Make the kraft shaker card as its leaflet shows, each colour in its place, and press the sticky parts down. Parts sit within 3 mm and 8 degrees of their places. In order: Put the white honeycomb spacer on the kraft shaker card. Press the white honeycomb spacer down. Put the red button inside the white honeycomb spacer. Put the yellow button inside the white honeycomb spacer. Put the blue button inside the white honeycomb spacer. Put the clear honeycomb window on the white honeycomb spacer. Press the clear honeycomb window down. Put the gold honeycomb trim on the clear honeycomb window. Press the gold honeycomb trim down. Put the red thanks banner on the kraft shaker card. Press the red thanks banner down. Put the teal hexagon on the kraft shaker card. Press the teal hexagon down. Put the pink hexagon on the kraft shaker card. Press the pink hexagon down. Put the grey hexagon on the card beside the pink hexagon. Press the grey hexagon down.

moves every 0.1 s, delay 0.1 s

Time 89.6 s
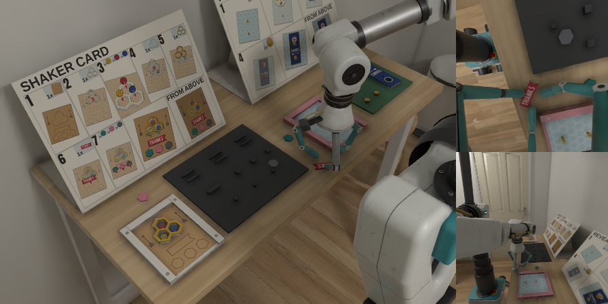C545 R557706444500600500501500600033t500477668i520512667m480512667e635607475

R500506498
hold
hold
hold
Rt500504500i496498500m504498500
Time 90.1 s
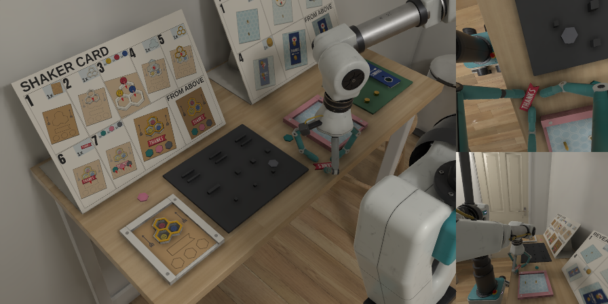C545 R557708444500600500501500600032t500478667i520512667m480512667e635609476

hold
Rt500504500i496497500m504498500
Rt500504501i496497500m504497500
Rt500500501i496498500m504497500
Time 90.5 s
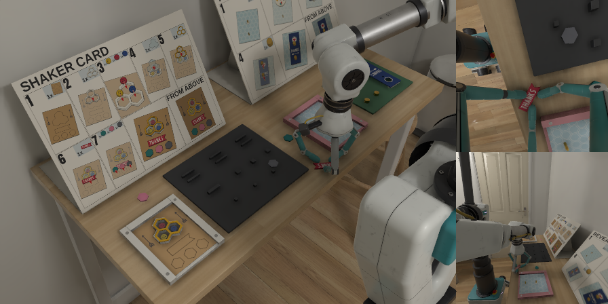C545 R557708444500600500501500600023t500482666i516509667m484510667e635609476

Ri499500499m501498499
Rt500502498i497498497m503497497
Ri498498498
Rt500504499i497498499m504497498
R500499499
R500498499t500504499i496497498m504496498
R500496499t500505499i496496498m504495498
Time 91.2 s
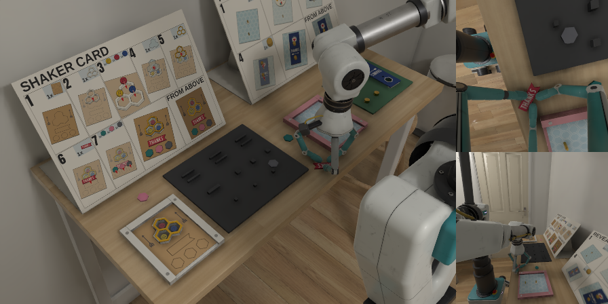C545 R557708444500600500501500600017t500484666i511508666m489509666e635609476

R500494499t500506497i496496497m504495497e505497499
R500490498e505494497
R500490498t500507497i496496498m504496498e506497498
Re506498498
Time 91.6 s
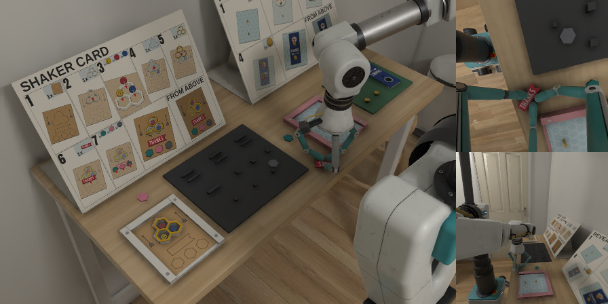C545 R557706444500600500501500600013t500483666i508507664m491507665e635608475

hold
hold
hold
R499491499501501501500
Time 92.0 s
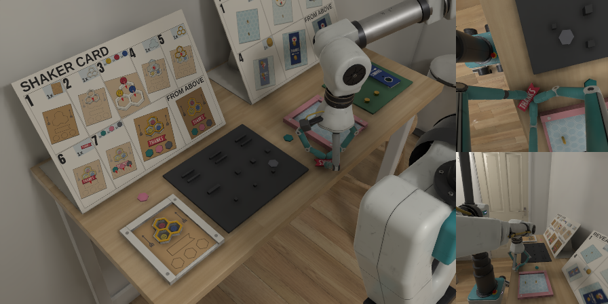C545 R557705444500600500501500600011t500483667i506507664m494507664e635607475

R498483499502502502500
R496474499506506506500
R492468498510511510500
R484464495511517513500
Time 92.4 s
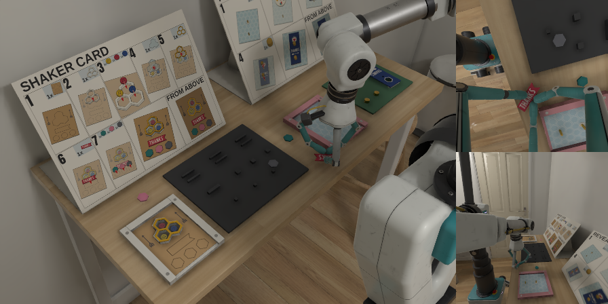C545 R556700444496600504505496600011t500483667i506507664m494507664e637605474

R474463489509522515500
R462467478504529515500e470474504
R453474468498535516500e451470505
R448483461493539517500
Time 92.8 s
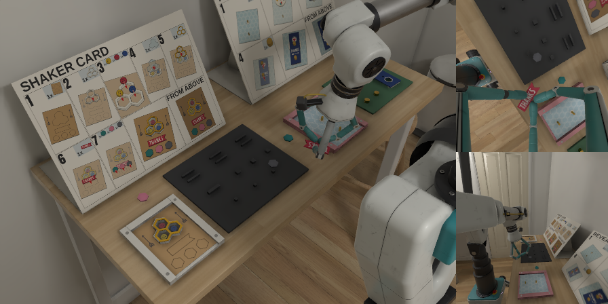C545 R546688441483597516532490594011t500483667i506507664m494507664e634599474

R447491458490541518500
R450496459488542520500
R452499461486541520500e444495501
R455499462484540521500e450501500
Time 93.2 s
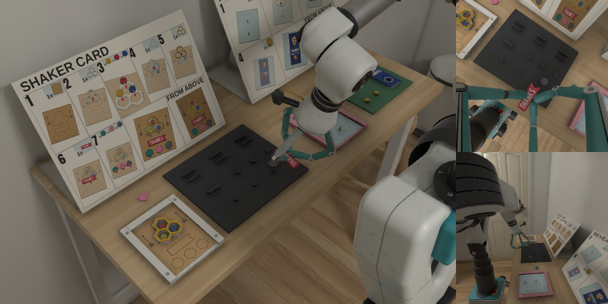C545 R528685429471594517571509570011t500483667i506507664m494507664e612591476

R457499464482538521500e454505498
R458499465481536522500
R460500466480535522500
R461500467478533522500
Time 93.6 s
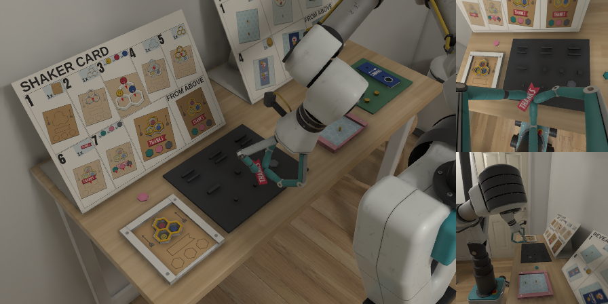C545 R513685417456589515587538530011t500483667i506507664m494507664e594591475

R461500467477531521500
R460501465474531518500e462535500
R460502464472531513500e459535495
R462504465473530503500
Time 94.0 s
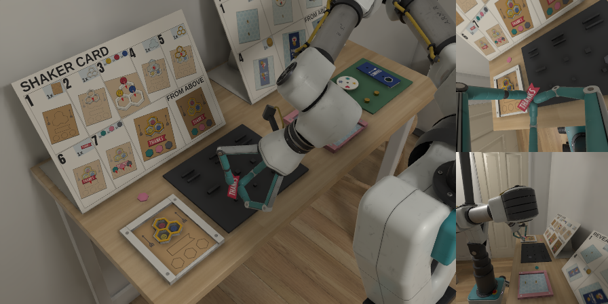C545 R499685407442581511579559486011t500483667i506507664m494507664e579600475

R467506468475527494500
R471509472479524486500
R473511475482521482500
R475512477486519479500
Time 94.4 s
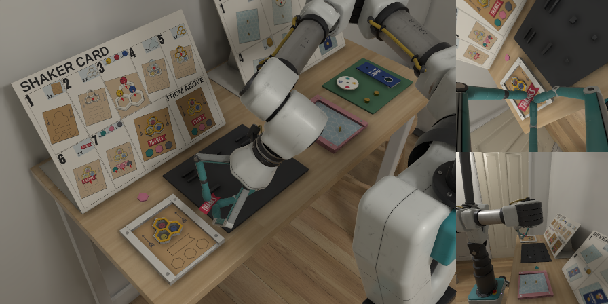C545 R488688397450587505572545447011t500483667i506507664m494507664e564609472

R476513479489517478500
R479513482492515477500
R482512485495512477500
R483513486497511477500
